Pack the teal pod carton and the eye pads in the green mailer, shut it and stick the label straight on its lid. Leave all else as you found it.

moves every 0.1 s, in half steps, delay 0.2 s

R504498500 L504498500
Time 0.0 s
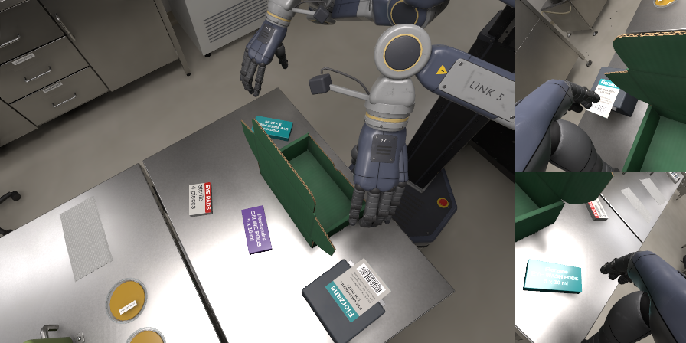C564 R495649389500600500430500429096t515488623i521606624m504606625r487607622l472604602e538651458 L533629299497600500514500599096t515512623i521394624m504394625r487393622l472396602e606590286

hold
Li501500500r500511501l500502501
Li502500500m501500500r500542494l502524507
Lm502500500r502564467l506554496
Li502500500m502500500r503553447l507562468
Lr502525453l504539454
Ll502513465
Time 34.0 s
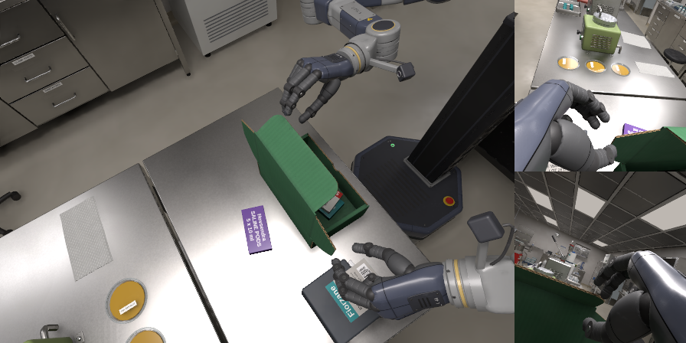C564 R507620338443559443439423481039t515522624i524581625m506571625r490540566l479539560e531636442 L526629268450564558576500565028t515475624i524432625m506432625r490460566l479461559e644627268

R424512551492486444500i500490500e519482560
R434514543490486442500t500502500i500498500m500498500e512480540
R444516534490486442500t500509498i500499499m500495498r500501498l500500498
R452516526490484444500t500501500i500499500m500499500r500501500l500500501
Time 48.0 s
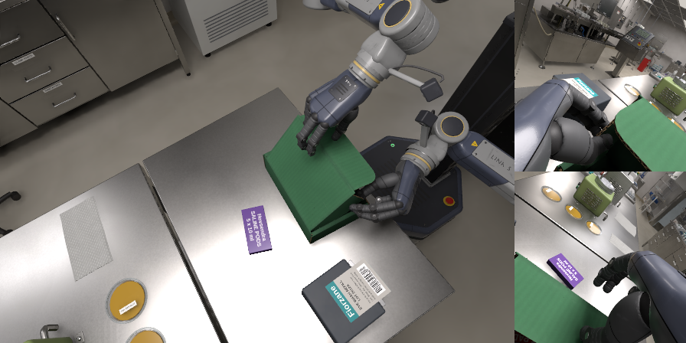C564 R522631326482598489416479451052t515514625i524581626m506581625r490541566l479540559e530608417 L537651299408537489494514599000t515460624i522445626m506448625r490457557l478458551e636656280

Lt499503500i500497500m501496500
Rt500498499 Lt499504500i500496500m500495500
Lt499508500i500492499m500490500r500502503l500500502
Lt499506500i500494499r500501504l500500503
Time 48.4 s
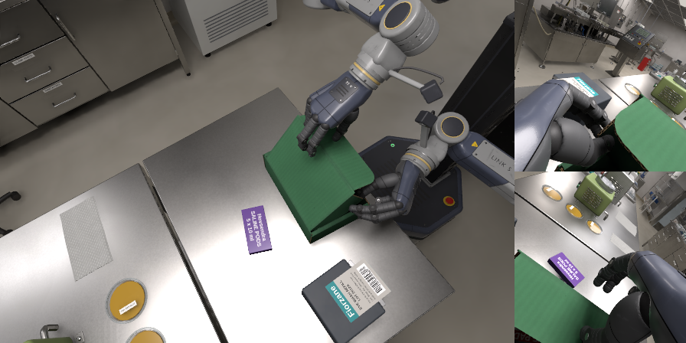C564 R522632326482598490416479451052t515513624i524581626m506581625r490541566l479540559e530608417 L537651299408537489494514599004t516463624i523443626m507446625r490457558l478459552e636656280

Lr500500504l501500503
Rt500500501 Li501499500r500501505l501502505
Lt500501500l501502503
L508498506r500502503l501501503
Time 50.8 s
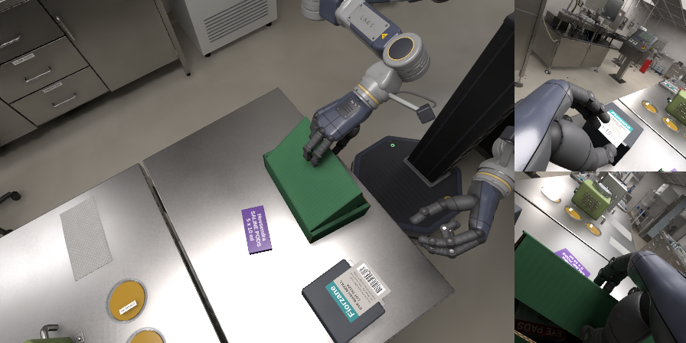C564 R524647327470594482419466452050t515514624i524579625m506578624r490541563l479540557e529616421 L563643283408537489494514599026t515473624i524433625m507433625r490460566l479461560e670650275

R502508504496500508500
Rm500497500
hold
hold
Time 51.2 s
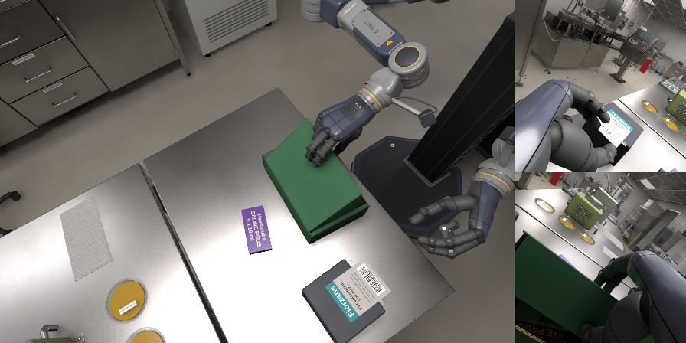C564 R525648327462590478423456454048t515516625i523579625m506578625r490541563l479540557e529618421 L563643283408537489494514599026t515473624i524433625m507433625r490460566l479461560e670650275

hold
hold
L500500502
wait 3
R500504502498500502500
R502510504496500506500
R504518506492502514500
R506524508490502518500
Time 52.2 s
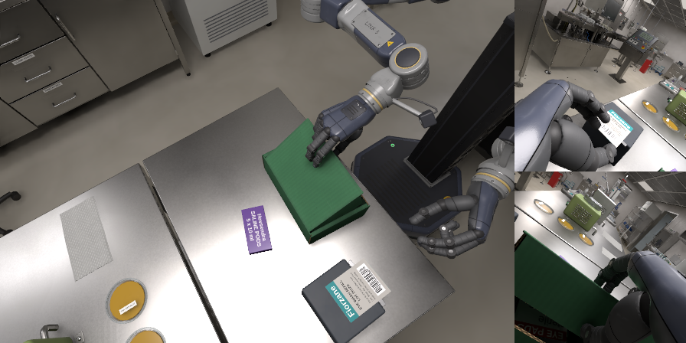C564 R525649327461589477423455454047t515516625i523579625m506577625r490541563l479540557e529618421 L563643283408537489494514599026t515473624i524433625m507433625r490460566l479461560e670650275

R510524506490500518500t500508499i500495500m500497500
R508522506492500516500
R508514506498502506500l500500499
R508508504502504496500t500505500i500497500r500500499e502500490
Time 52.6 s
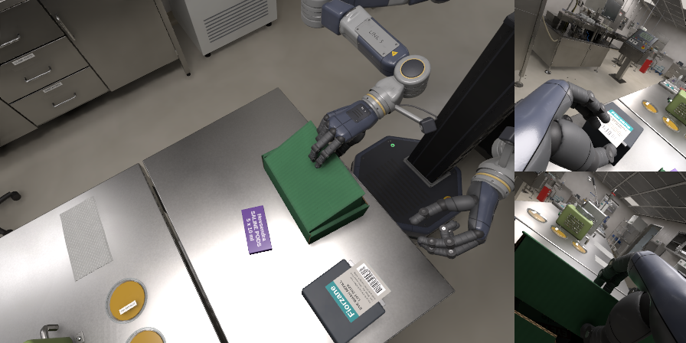C564 R526653328451583472429444458047t515516625i523578625m506577625r490541563l479540557e529622421 L563643283408537489494514599026t515473624i524433625m507433625r490460566l479461560e670650275

R508502504504504490500t500501500i500499500m500499500r500500499l501500500e502492490
R508498504506504490500t500498500i499500500m500500499r500500501l500500501e502496490
R508498504506504488500t500498500i500501500m500501500r500500501e502502492
R506498502504504488500m500499500e502498492
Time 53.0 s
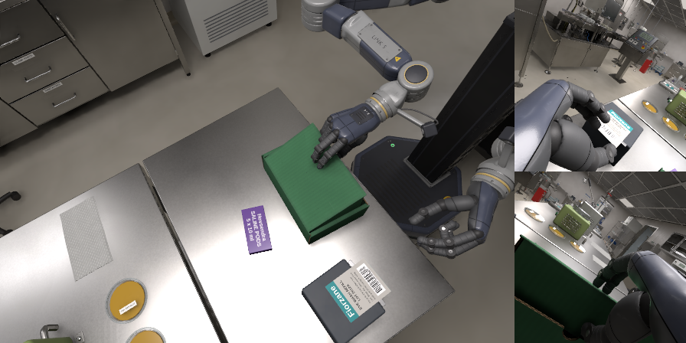C564 R527655328450582473429443459046t515517625i524579626m506578625r490541562l479540556e529622419 L563643283408537489494514599026t515473624i524433625m507433625r490460566l479461560e670650275

R506500504504504488500t500498500i500501500m500501500
R508500504506504488500t500495500i500503500m500503500
R510506504506504490500t500490500i500509499m500508499r500500501l500500501
R510514504504502494500i500508499m500508499r500500502
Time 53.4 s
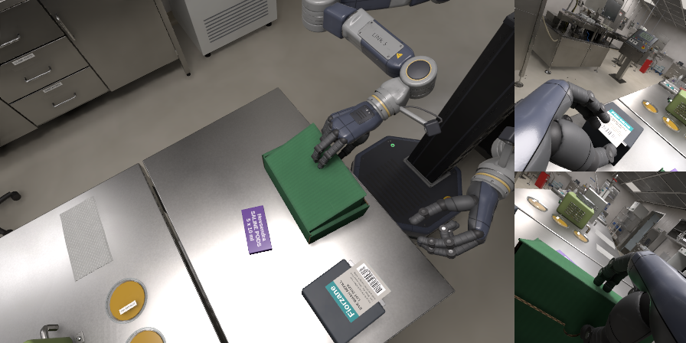C564 R529655329457588478422452460052t515515625i524582626m506582626r490541563l478540557e529622418 L563643283408537489494514599026t515473624i524433625m507433625r490460566l479461560e670650275

R510522506502502496500i500507499m500507500l500500502
R508530506m500503500r500500502
R506532504l501500501
R504530504i500499501m500499501
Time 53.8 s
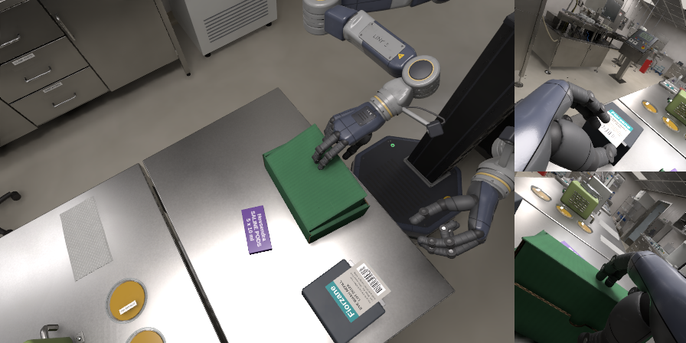C564 R531657330462590481419457460071t515506625i524592625m506592625r490540565l478540558e530623416 L563643283408537489494514599026t515473624i524433625m507433625r490460566l479461560e670650275

R502526504i500498501m500497501
R502526504i500497501
R500520502i500497500m500496500e500506502
R500512502i500497500m500495500e500500500
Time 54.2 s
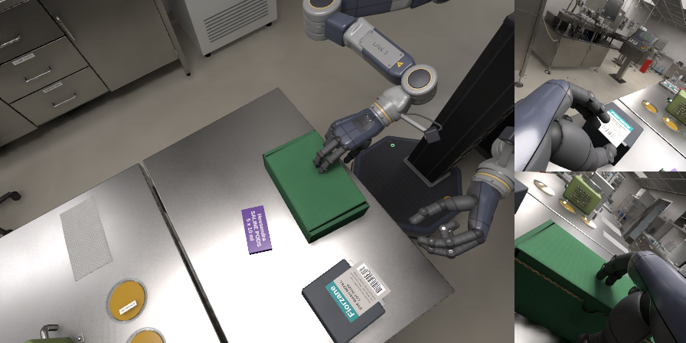C564 R532663330462591482419458460073t515505625i524593625m506593625r490541566l479540559e530627416 L563643283408537489494514599026t515473624i524433625m507433625r490460566l479461560e670650275

R502508504i500497500m500494501
Ri500497500
R500508502i500496500m500492500
Rm500491500
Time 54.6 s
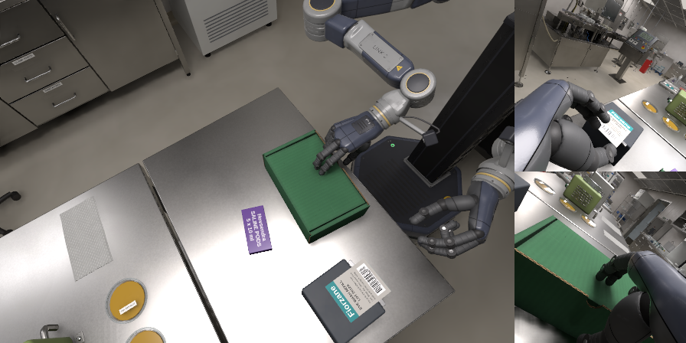C564 R532665330461590481419457461073t515505625i524591625m506594625r490541566l479540559e530627416 L563643283408537489494514599026t515473624i524433625m507433625r490460566l479461560e670650275

Rm500491500
Rm500490500
R502506504i500497500m500489500 L498500500
R502496504 L488504488496502498500
R500482506500498494500t500503500i500494500m500492500 L476510474490504494500
R492460508496498488500t500511500i500488500m500489500 L462516456478512490500e514470488
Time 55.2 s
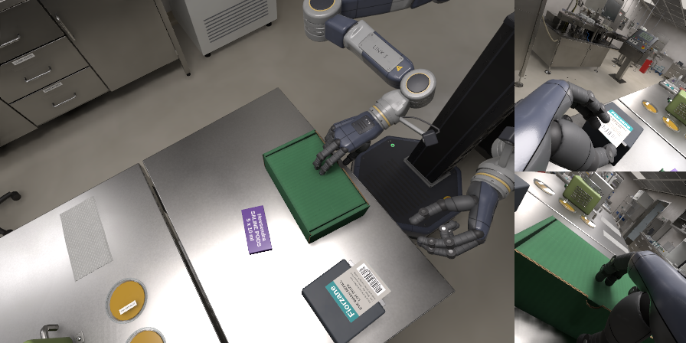C564 R532665330461590481419456461071t515505625i524589625m507593625r490541566l479540559e530627416 L563643282408537489494514599026t515473624i524433625m507433625r490460566l479461560e670650275

R478440512492498482500t500504500i500494500m500495500 L454516446466522488500e522456486
R460438520490496472500t500503500i500495500m500495500 L468512454454528486500e532456492
R442444524486494464500t500503500i500495500m500495500 L486510470444530484500e538464498
R424456527482496456500m500495500 L498514488438524485500e530478502
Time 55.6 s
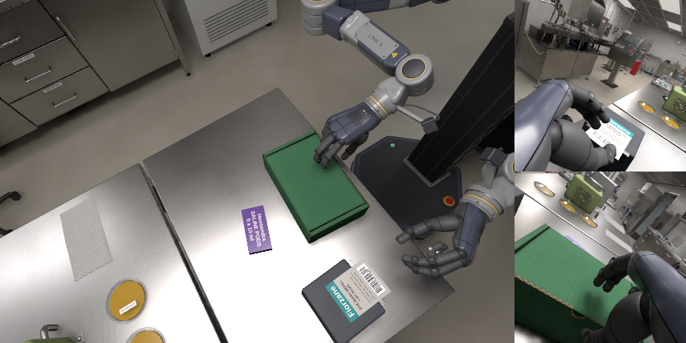C564 R530657331469593478416462461053t515512625i524579625m507581625r490541566l479540559e529625421 L554646273409542492505529595026t515474624i524433625m507433625r490460566l479461560e672645273

R414468527478496450500t500504500i500495500m500495500 L504516498436516485500e518494504
R410480527476496450500t500504500i500495500m500495500 L502518506436506485500e502506502
R416488523478498454500t500505500i500495500m500495500 L498520510436498487500e488510498
R438494517484500466500t500505500i500495500m500495500 L494520516436494487500e472512496
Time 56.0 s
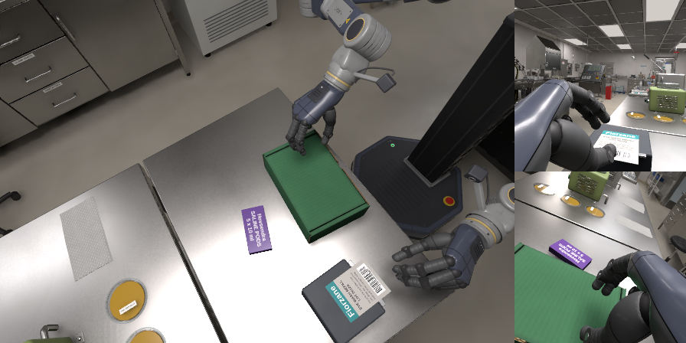C564 R516648336501594466409486461046t515514625i524574625m507575625r490541566l479540559e529628439 L553650269413548487526566570026t515474624i524433625m507433625r490460566l479461560e679640273

R464498510490500478500t500505500i500495500m500495500 L492522516438488487500e458514494
R486500506494500490500t500505500i500495500m500495500 L486524508452488490500e456516494
Rt500506500i500495500m500495500 L480526502470492494500e458516496
R502500502t500506500i500495500m500495500 L482524496486496498500
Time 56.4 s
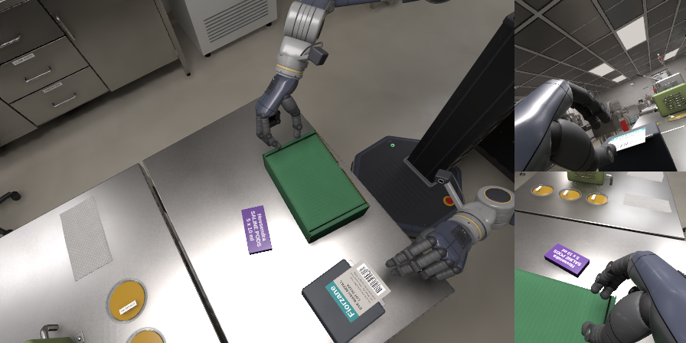C564 R502646339526585455408506460034t515519625i524568625m506569625r490541566l479540559e530633444 L552655270420545460533588533026t515474624i524433625m507433625r490460566l479461560e674642272

Rt500506500i500495500m500495500 L488516494
Rt500506500i500495500m500495500 L496508496
Rt500506500i500495500m500495500
Rt500506500i500496500m500495500 L502498502
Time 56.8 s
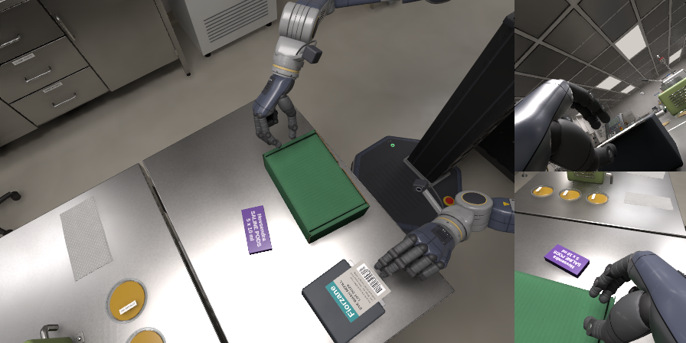C564 R502646339526584453408507460021t515526625i524562625m506563625r490541566l479540559e531634444 L548660269423540451534592522026t515474624i524433625m507433625r490460566l479461560e668645272

Rt500506500
Rt500506500
Rt500505498i499497499m500497499 L500498500
Rt500503500i500499500m500499500 L498498498
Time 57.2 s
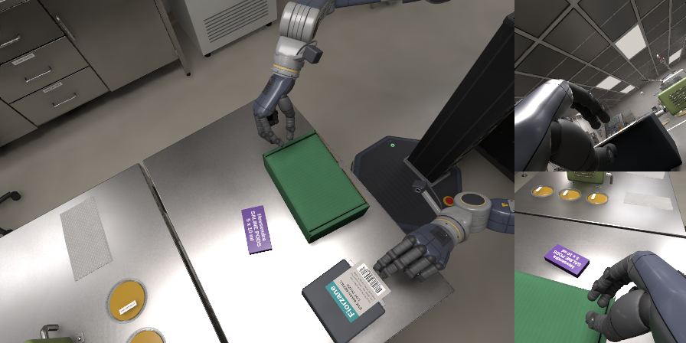C564 R502646339526585453408507460009t515533625i524557625m506557625r490541566l479540559e531634444 L548660269423540451534591522026t515474624i524433625m507433625r490460566l479461560e668645272

Rt500501500m500501500 L494498496
Rm500501500 L486498492
Rm500501500 L480498488t500498500
L480498488t500499500i500501500m500501500
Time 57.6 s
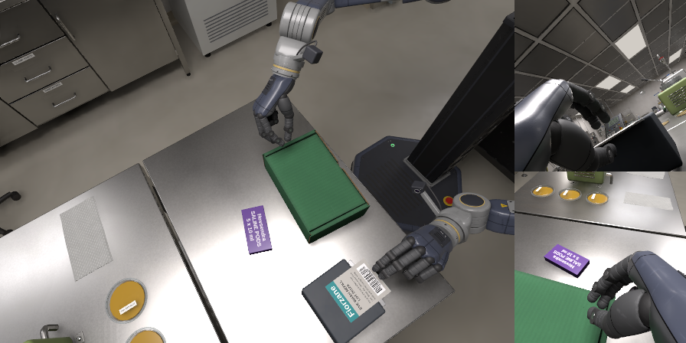C564 R502646339526585454408507460003t515537624i524556625m506556625r490541566l479540559e531634444 L547660268423540451534591522026t515474624i524433625m507433625r490460566l479461560e667645272

L486498488
L492498496
hold
hold
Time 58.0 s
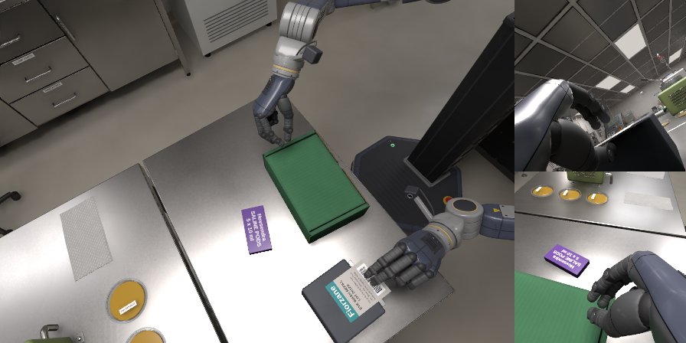C564 R502646339526585454408507460004t515537625i524556625m506556625r490541566l479540559e531634444 L543660265423540451534591522024t515472624i524433625m507433625r490460566l479461560e664645272

Lt500498500i500502500m500502500
L504500502t500496499i500501500l500500499
Lt500498500i500502500l501500500
Lt500497499
Lt500499500i500502500m500503500
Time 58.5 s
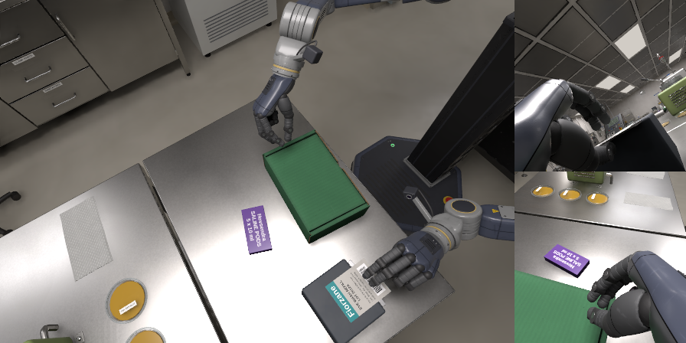C564 R502646339526585454408507460004t515537625i524556625m506556625r490541566l479540559e531634444 L542660265423540451534591522021t515471624i524435625m507435625r490460566l478461560e663645272

Li500501500m500501500
L504498502t500495499i500502499m499503499r500500498l500500498
Lt500497500i500504500m500504500r500500501l499500500
L504498504r500500501
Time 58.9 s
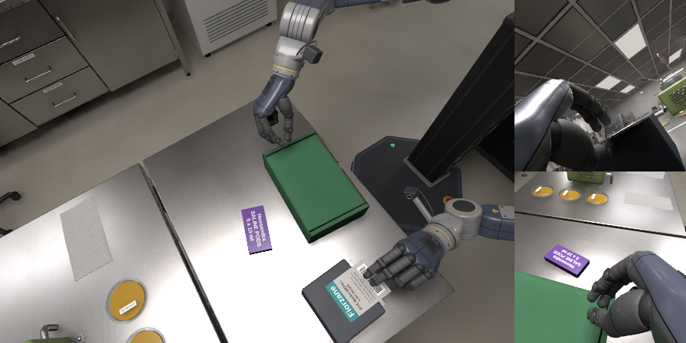C564 R502646339526585454408507460004t515537625i524556625m506556625r490541566l479540559e531634444 L542660265423540451534591522017t515469624i524437625m507437625r490460566l479461559e664645272

L504498504t500499501m500503501r500500501l500500501
L504500502t500498500i500504500m500503500
Lt500497500
Li500502499
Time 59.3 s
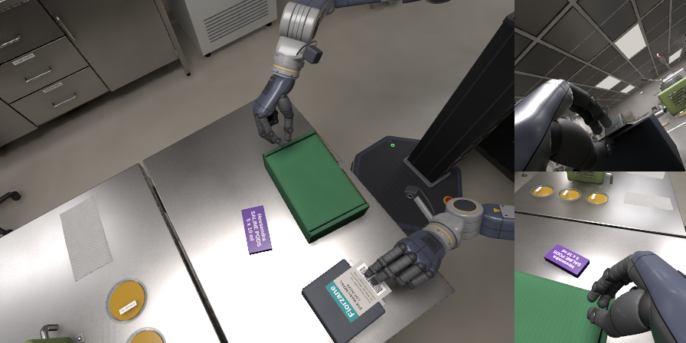C564 R502646339526585454408507460004t515537625i524556625m506556625r490541566l479540559e531634444 L543660266423540451534591522011t515466624i524440625m507441625r490460566l478461559e664645272

L502498502i500502500m500503500
Lt500497500i500504500m500504500
Li500503501m500504501
L502498502t500497500i500504500m500505500
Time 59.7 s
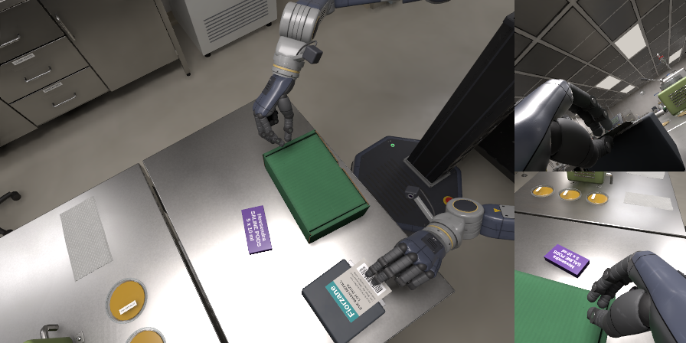C564 R502646339526585454408507460004t515537625i524556625m506556625r490541566l479540559e531634444 L543660266423540451534591522005t515463624i524443625m507443625r490460566l479461559e664646272

Lt500497500i500504500
Lt500496500m500500499
Lt500495500i500501500
Lt500496499i499502499m499504499
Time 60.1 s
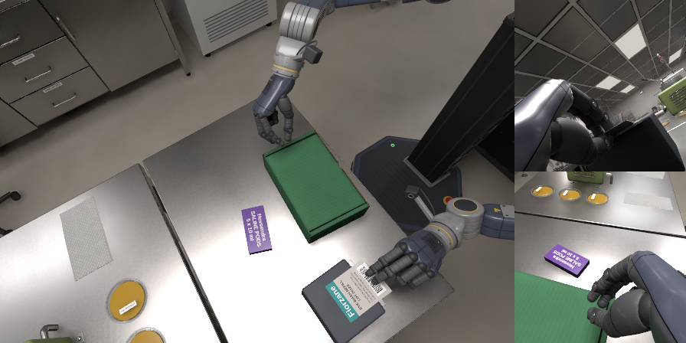C564 R502646339526585454408507460004t515537625i524556625m506556625r490541566l479540559e531634444 L543660266423540451534591522000t515462624i524447626m507447626r490460566l479461559e664646272

Lt500493497i498505498m499507498r500500498l500500498
Lt501490496i498507497m499509497r500500497l501500497
Lt501488496m500507497
Lt501488496i499505498m500506497r500500497l501499497
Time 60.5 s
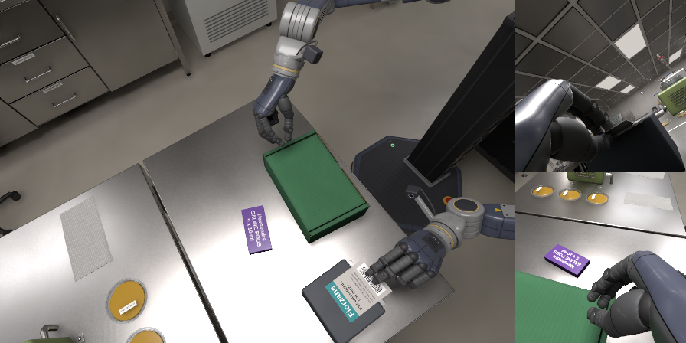C564 R502646339526585454408507460004t515537625i524556625m506556625r490541566l479540559e531634444 L543660266423540451534591522000t515461625i524448626m506448626r490460566l478461559e664646272

Lr500500497
Ll500500498
Lr500500497l500500498
Ll500500498
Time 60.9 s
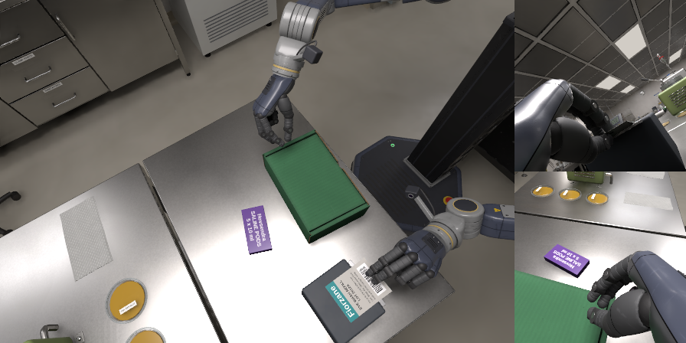C564 R502646339526585454408507460004t515537625i524556625m506556625r490541566l479540559e531634444 L543660266423540451534592522000t515461624i524449625m507449626r490460562l479460555e664646272

L502496502e494490496
L502490502r500499497l500499498e496488496
L504482504
L508474506
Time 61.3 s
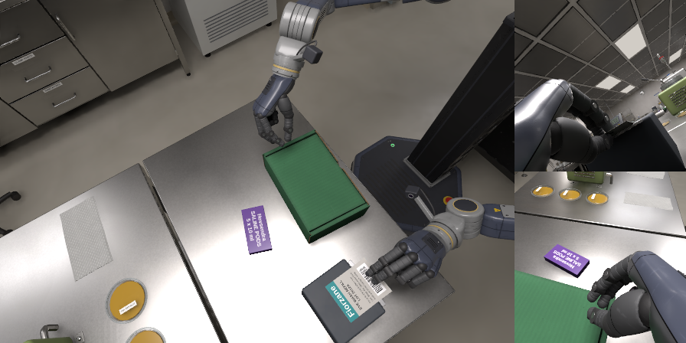C564 R502646339526585454408507460004t515537625i524556625m506556625r490541566l479540559e531634444 L543660266423540451534591522000t515461624i524449625m507449626r490460559l479460553e664645271

L510464508
L510456508t501489496r499499499l500499499
L510450510e504474492
L508450516e498468490
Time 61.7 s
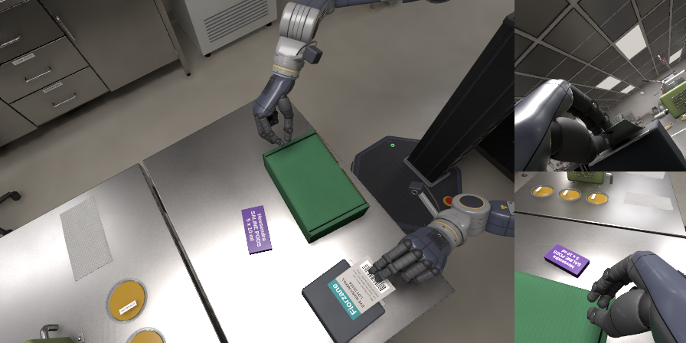C564 R502646339526585454408507460004t515537625i524556625m506556625r490541566l479540559e531634444 L544655266423540451534591522000t515460624i524449625m507449625r490459557l478459552e665642271

L498456536r500498499
L486466558498504502500
L475482576498506504500e444512500
L467496586498506504500e428520505
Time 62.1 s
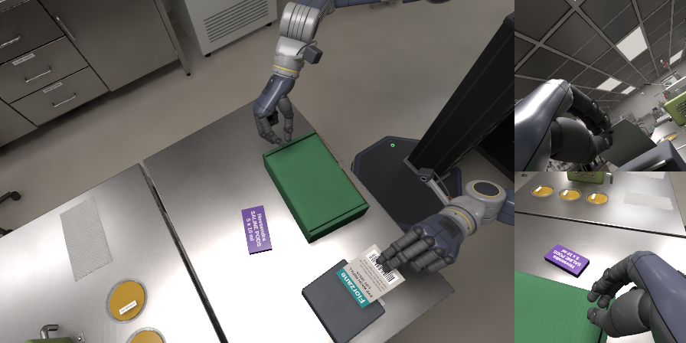C564 R502646339526585454408507460004t515537625i524556625m506556625r490541566l479540559e531634444 L545644271423541451534591522000t515460624i524449625m507449625r490458556l478458551e665637269

L465502592498506504500e424528511
L467502592498506504500e422528517
L469502594498508504500e422526521
L471502594498508504500e422526527
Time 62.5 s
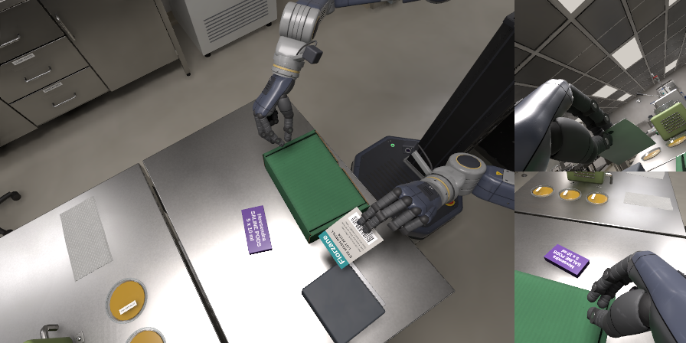C564 R502646339526585454408507460004t515537625i524556625m506556625r490541566l479540559e531634444 L538642289420538454532593519000t515460624i524449625m507449625r490457556l478458551e651641270

L471504590498506502500e422526533
L471508586498504502500e424524539
L471508576498504502500e432520539
L475506562e444514534
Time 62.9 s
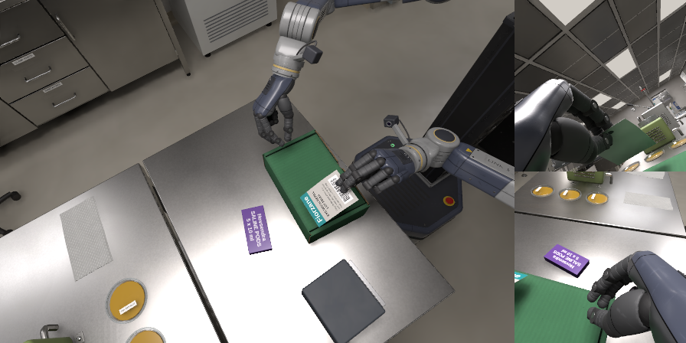C564 R502646339526585454408507460004t515537625i524556625m506556625r490541566l479540559e531634444 L531643309417535458531594516000t515460624i524449625m507449625r490457556l478458551e634647276

L482506542e462508524
L490504524500502500500
L498500508
hold
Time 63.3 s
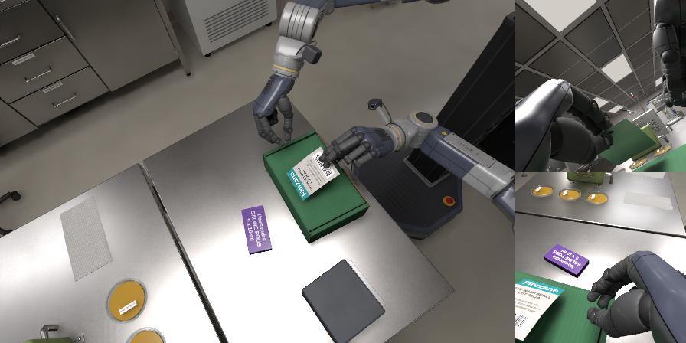C564 R501646339526585453408507460004t515537625i524556625m506556625r490541566l479540559e531634444 L525645323416535459531594515000t515460624i524449625m507449625r490457556l478458551e621650283

hold
hold
R502498500
L504498498
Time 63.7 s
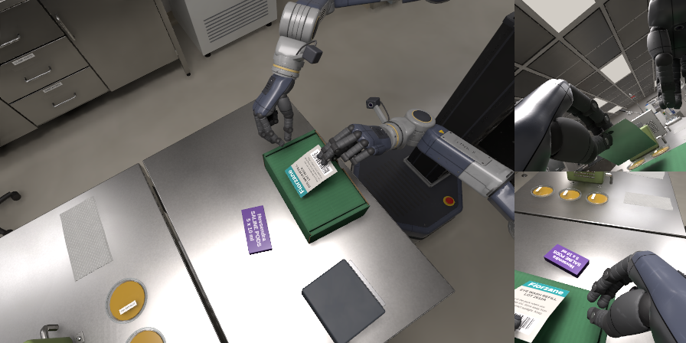C564 R502646339526585453408507460004t515537625i524556625m506556625r490541566l479540559e531634444 L524645324415535459531594515000t515460624i524449625m507449625r490457556l478458551e621650284

hold
hold
hold
L504504502
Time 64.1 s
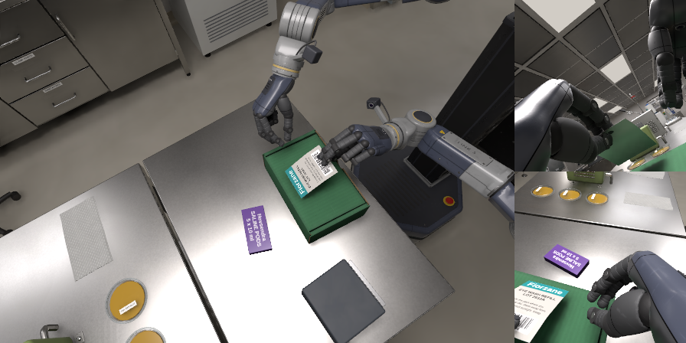C564 R502646339526585453408507460004t515537625i524556625m506556625r490541566l479540559e531634444 L524645324415535460531594515000t515460624i524449625m507449625r490457556l478458551e621650284

L504510502498500500500
L504516502
R504500498 L506522504500498498500
R508502490 L506522504502498492500
R514504478 L506518502506500484500
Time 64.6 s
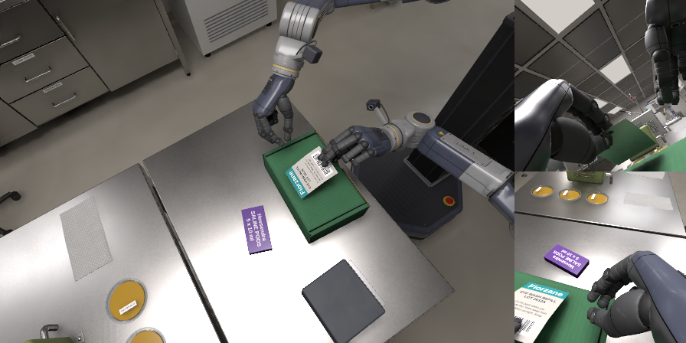C564 R502646339526585453408507460004t515537625i524556625m506556625r490541566l479540559e531634444 L525647324415534459531594514000t515460624i524449625m507449625r490457556l478458551e621651284

R524508458 L506516500510500478500
R531514440 L506516502512500476500e500494496
R535516432 L504516500512500476500e496492498
R533514436 L502516500512500478500e498496498
